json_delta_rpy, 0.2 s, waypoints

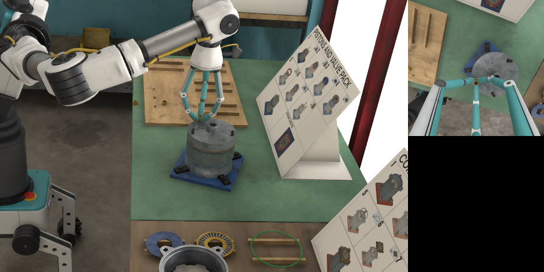R 587 -428 131, -1 0 -100, -24 -97 0, 8, tips 0 -10 199, 9 5 199, -9 5 199. Base. Camera 353 -1747 908, 16 83 -53, 99 -13 9

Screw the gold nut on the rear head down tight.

{"arm": {"position": {"x": 0.2, "y": -0.2, "z": 0.7}, "rotation": {"roll": -0.1, "pitch": -0.1, "yaw": -41.0}, "grip": 0.00, "thumb": {"thumb_x": 0.0, "thumb_y": 10.2, "thumb_z": -3.4}, "index": {"index_x": -13.3, "index_y": -7.5, "index_z": -5.4}, "middle": {"middle_x": 13.3, "middle_y": -7.6, "middle_z": -5.4}}, "base": {"forward": 0.0, "left": 0.2, "turn_left": 0.0}}
